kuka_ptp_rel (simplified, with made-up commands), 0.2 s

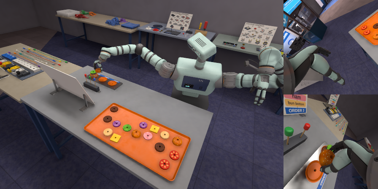R joints 102 142 -99 79 -133 89 -139, 170 -806 118, 0 1 -100, -26 -97 -1, 54, tips 12 6 104, 18 72 105, 3 72 106. L joints 123 83 -54 105 140 -128 98, 483 242 331, 0 0 -100, -100 0 0, 81, tips 13 10 103, 18 -89 104, 3 -90 105. Torso joints 137. Base. Camera 1221 -133 782, -77 -20 -61, -28 96 4

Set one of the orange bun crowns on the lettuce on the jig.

R: PTP_REL {A1 4.06, A2 -4.49, A3 -4.47, A4 -15.61, A5 4.61, A6 -5.59, A7 -8.39}
R: GRIP(38.9)
L: PTP_REL {A1 -0.17, A2 0.02, A3 0.05, A4 0.04, A5 -0.11, A6 0.11, A7 -0.07}
